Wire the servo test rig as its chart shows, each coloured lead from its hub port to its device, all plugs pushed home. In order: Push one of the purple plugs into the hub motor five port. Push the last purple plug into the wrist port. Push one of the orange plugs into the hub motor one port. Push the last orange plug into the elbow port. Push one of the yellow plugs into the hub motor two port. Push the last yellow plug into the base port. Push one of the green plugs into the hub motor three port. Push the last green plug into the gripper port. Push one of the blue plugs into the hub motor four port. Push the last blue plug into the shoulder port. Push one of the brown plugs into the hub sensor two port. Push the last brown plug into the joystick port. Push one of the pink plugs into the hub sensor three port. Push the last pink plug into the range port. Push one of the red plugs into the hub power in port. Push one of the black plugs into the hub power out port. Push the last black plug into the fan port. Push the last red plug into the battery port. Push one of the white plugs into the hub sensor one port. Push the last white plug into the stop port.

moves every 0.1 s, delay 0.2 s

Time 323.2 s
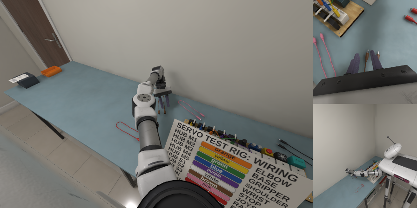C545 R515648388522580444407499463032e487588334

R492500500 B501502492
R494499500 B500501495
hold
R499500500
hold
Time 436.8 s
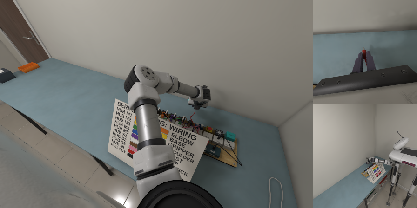C545 R567650395512587548596502473010e488557331

R509440474479528511500
R511443470482531512500
R514449466486534514500e524495503
R517453462489536514500e526494502
R520458459492539514500e528490500
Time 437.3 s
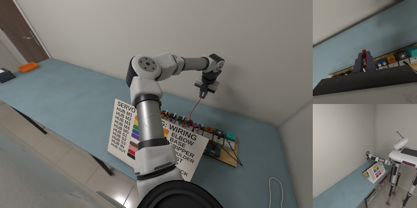C545 R570621384506599510576502435010e492549329

R521460458494540513500e530482496
R522469457496541514500
R522478458498540514500
R522494460501540514500
R523506461503540514500
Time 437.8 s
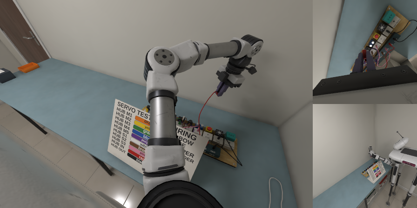C545 R579600364486599500518503402010e505543329

R524518462506540514500
R525523462507540514500
R525526463508539513500
R524526464508538513500
R520528469508535512500
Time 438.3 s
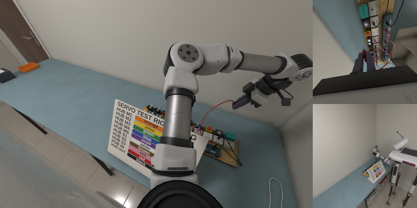C545 R591604345469592524449505414010e519540326

R515531475508531510500
R508534482508526508500e516519504
R502536488509522507500e512525507
R498539492509518505500
R497539494509516505500
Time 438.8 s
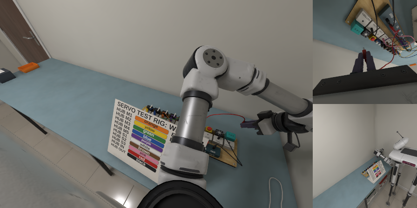C545 R599618331475581554410501456010e532543325

R496536495508514504500
R497533496507513503500
R497527497505509502500
R498521498503506502500
R499513499502503501500
